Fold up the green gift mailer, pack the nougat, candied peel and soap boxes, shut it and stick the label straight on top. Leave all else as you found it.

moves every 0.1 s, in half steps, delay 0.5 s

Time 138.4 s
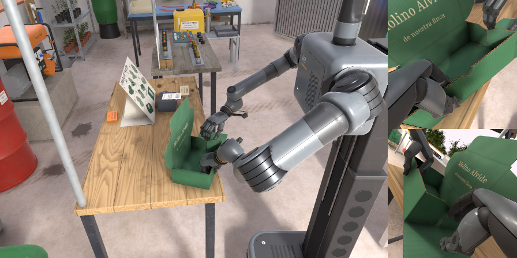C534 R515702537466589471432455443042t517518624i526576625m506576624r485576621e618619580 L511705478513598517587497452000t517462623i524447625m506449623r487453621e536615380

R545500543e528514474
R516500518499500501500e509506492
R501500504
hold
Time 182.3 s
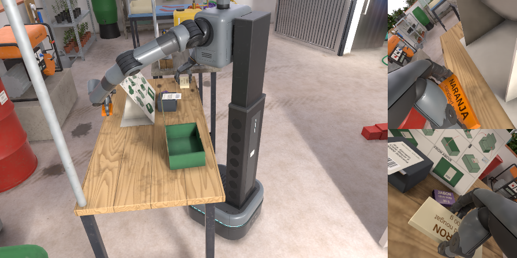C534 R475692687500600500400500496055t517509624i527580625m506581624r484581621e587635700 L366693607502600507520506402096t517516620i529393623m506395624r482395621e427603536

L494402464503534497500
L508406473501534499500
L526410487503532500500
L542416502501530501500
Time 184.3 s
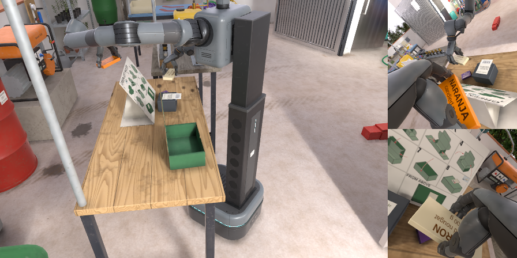C534 R454675677500600500402500520055t517509624i527580625m506581624r484580621e564646695 L386622599508599508441511420096t517517620i529394623m506395625r482396622e433571525

B454495582
B450494585
B448494586
B447494585
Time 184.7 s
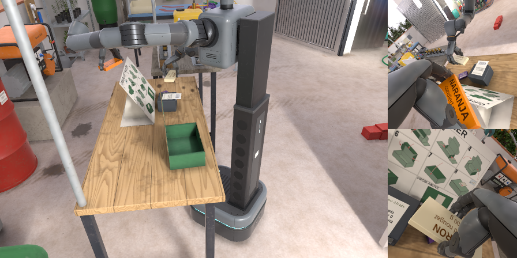C534 R456675669500600499401501514055t517509624i527580625m506581624r484580621e565646691 L392622586508599508446511417096t517517620i529394623m506395625r482396622e443571514

L504496502 B448494581
B450494576
B454494569
B459495560
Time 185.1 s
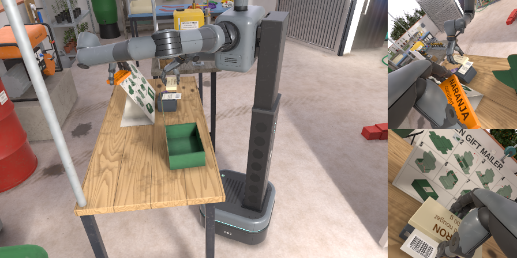C534 R460675634500600500401500490055t517509624i527580625m506581624r484580621e560646682 L419622538505599510468512406096t518518620i529394623m506396625r482396622e491571478

R498500504 Lt499483503i499518504r500505501 B465496548
L495500507 B472496535
B480497524
R496500504 L493500504 B489497512
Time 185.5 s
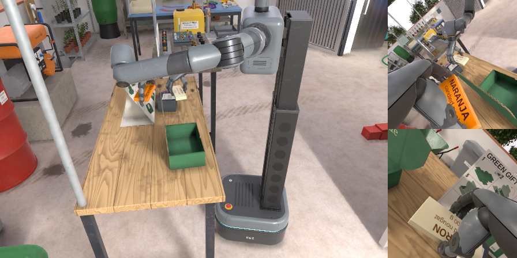C534 R472675606500600500405500469055t517509624i527580625m506581624r484580621e558646675 L451622503503599511488512401096t518518620i529394623m506396625r482396622e528571463

R496502504 L493500504
hold
Li499519505r500506501
L500500500
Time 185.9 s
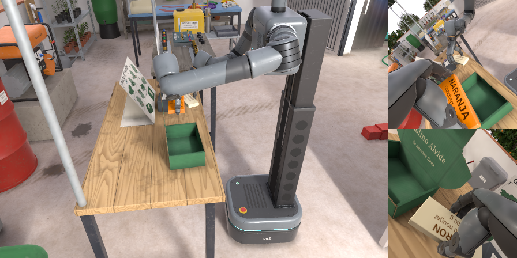C534 R485675586500600500411500454055t517509624i527580625m506581624r484580621e559646668 L482622482501599512505512401096t518517620i529394623m506395625r482396622e564571454

hold
hold
hold
R499498501
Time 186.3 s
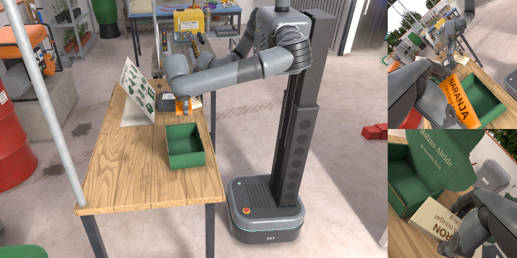C534 R487675585500600500412500452055t517509624i527580625m506581624r484580621e560646668 L486622480501599512506511401096t518516620i529394623m506395625r482395621e568571454

hold
hold
R492504456500508500500 B500500500
R482508410500516500500
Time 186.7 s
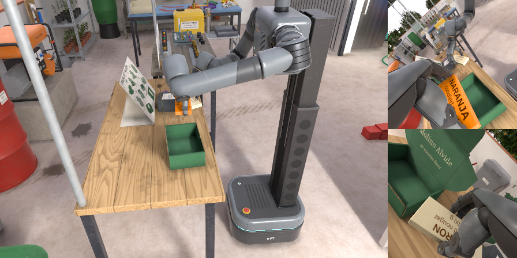C534 R487675584500600500412500452055t517509624i527580625m506581624r484580621e560646668 L486622480501599512507511401096t518517619i529394623m506395625r482396621e569571454

R476510389500520500500
R476512389500522500500
R483514390500520500500e459502399
R491514394500518500500t502528496m500495500e445484417
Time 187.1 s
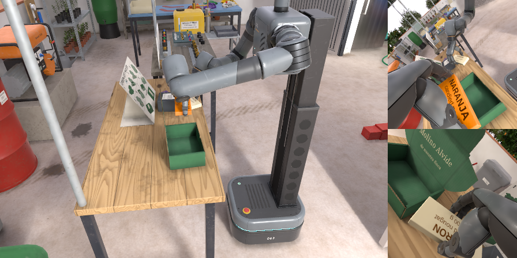C534 R487675584500600500412500452055t517509624i527580625m506581624r484580621e560646668 L486622480501599511507511401096t517517619i529394623m506395625r482396621e569571453

R498518395499518501500e438470427 Lt498484504i499519505r500507502
R503522394500518503500e454472417
R504524393499516501500e480478402
R508524397500514500500e488474405 Li499517504m500504501r500504501
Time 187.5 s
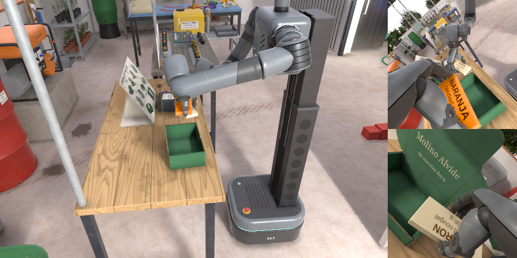C534 R483678563501600500407501464054t517509624i527580625m506581624r484580621e551650648 L486622480501599511507511401096t517517619i529394623m506395625r482396621e569571454

R508514435499510501500e490478442
R504502480499504501500
Lt501482504i500516504r500504501
hold
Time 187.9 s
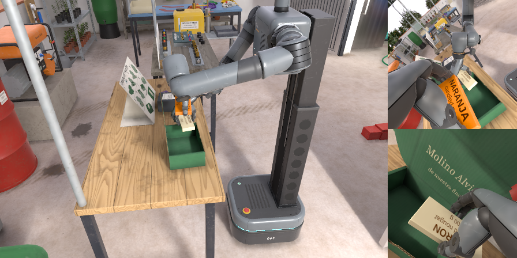C534 R482682540500600501403500477055t517509624i527580625m506581625r484581621e540646629 L486622480501599511507511401096t516519619i529395624m506396625r482397622e569571453

hold
hold
R500500497
Lt502483504i499517504m499504500r499504501
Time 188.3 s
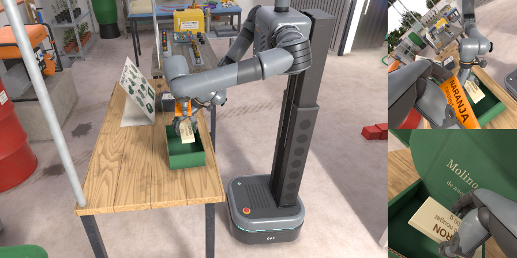C534 R483685526500600501401500484055t517509624i527580625m506581625r484581621e538642616 L486622479501599512507512401096t515519619i529396624m506397625r482397622e569571453

hold
R501498501
hold
hold
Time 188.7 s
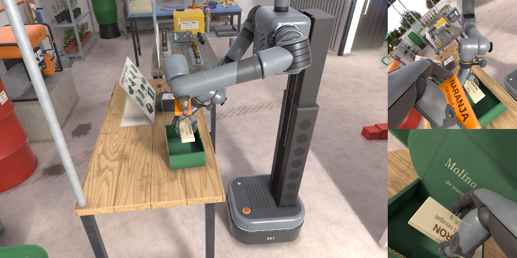C534 R483685527500600500401500484055t517509624i527580625m506581625r484581621e538642616 L486622480501599511507511401096t516518619i529395624m506396625r482397622e569571454

R499544496e484490504
R497586494e472480502
R494596500e472478496
R496582498e481480488 Lt500482504i500517504m499504500r499504501
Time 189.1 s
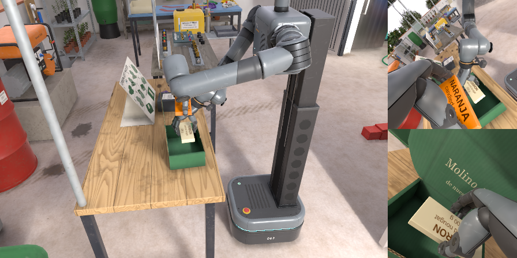C534 R483685526500600500401500484055t517509624i527580625m506581625r484581621e538642616 L486622480501599511507511401096t517519619i529395624m506397625r482397622e569571454

R497568500e486482485 Li500517504m499504500r499504501
R499550499e491486484 Li500517504m499504500r499504501
R499526501e495492491 Li500517504m499504500r499504501
Re497498497 Li500517504m499504500r499504501
